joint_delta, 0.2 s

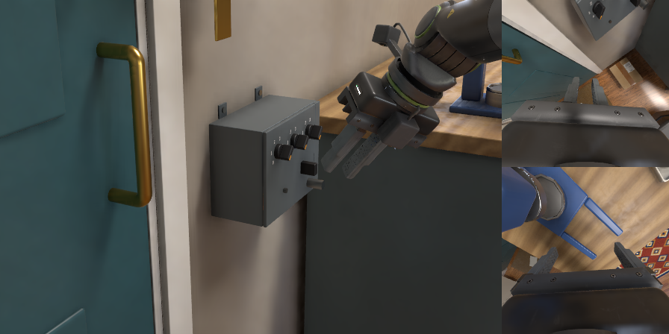R joints 55 -22 48 -7 -100 28, 594 87 114, 0 -1 -100, 0 -100 1, 110. L joints -24 63 102 24 -52 24, 362 645 58, 43 42 -80, 12 -91 -41, 24. Torso joints 866. Camera -419 1002 365, 90 -27 -34, -29 -96 -1

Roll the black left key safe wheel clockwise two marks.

L557348470217529547500
